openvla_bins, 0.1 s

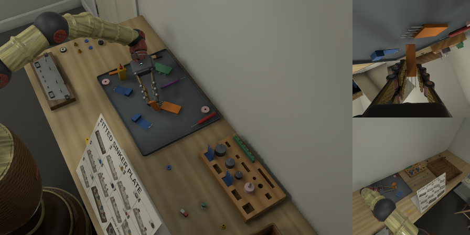R -97 -73 1428, 27 93 -25, 94 -31 -16, 23. Base. Camera 1196, -1 -58 -81

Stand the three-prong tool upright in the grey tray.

130 128 129 118 114 129 23 128 128 128
